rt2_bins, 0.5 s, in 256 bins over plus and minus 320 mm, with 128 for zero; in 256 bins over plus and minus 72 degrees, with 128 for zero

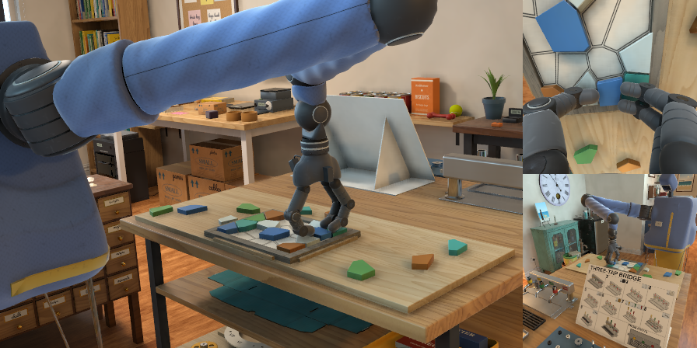R 608 -254 880, 2 0 -100, 100 -5 2, 30, tips 0 -28 159, 15 25 160, -15 24 160. Camera -273 -1321 1341, 55 80 -23, 81 -58 -6

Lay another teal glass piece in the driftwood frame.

0 128 128 129 128 128 128 196 128 127 128 128 130 128 128 130 128
